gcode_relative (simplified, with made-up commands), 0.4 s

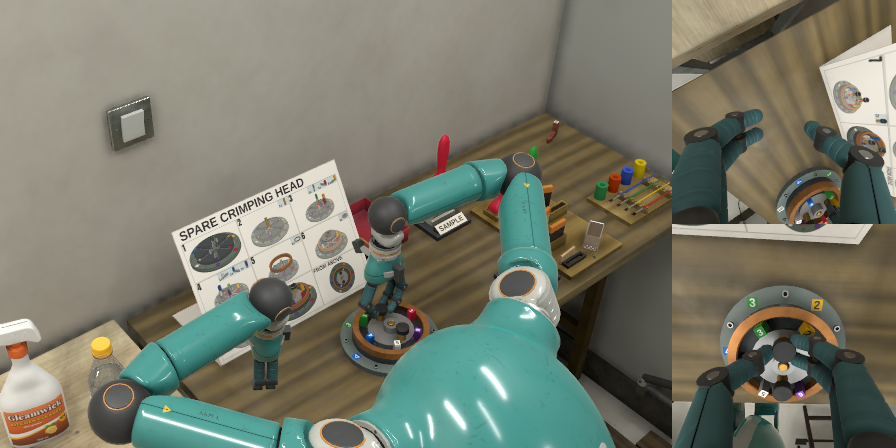R 384 -208 870, 1 -1 -100, -4 -100 1, 16, tips 0 -19 144, 12 15 146, -12 14 145. L 424 81 898, 27 -12 -95, 75 -59 29, 45, tips 0 31 145, 12 -31 146, -12 -31 146. Base. Camera -466 862 2172, 53 -58 -63, -73 -69 2

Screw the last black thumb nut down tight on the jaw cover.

T1 G91 G1 X-0.2 Y-0.2 Z0.4 A0.0 B0.5 C5.5 S24.5
T1 M100 (thumb) 0.0 -33.3 15.3
T1 M100 (index) 0.0 26.6 10.5
T1 M100 (middle) 0.0 26.5 10.5
T2 G91 G1 X0.0 Y0.0 Z0.0 A0.0 B0.0 C0.0 S45.8
